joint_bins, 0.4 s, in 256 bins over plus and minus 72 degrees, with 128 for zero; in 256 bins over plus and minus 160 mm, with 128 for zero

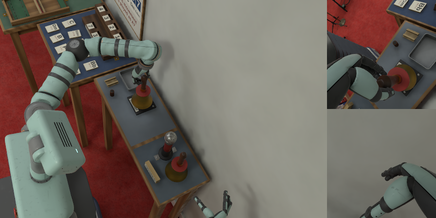R joints 43 87 -9 110 -84 39 -123, 542 -250 372, 20 93 -31, 98 -20 6, 81, tips 13 -10 103, 18 89 104, 3 90 105. L joints 94 75 -69 82 155 -134 -102, 541 357 208, 45 -1 -89, 89 -1 45, 26, tips 13 -20 104, 18 -59 105, 3 -58 105. Torso joints 204. Base. Camera 167 -432 1416, 28 44 -85, 92 -36 12

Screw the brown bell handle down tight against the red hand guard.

128 128 128 128 128 128 128 255 128 128 128 128 128 128 128 128 128 116 128 146 134 117 114 49 35 128 129 128 128 128 128 128 128 128 128 128 128 128
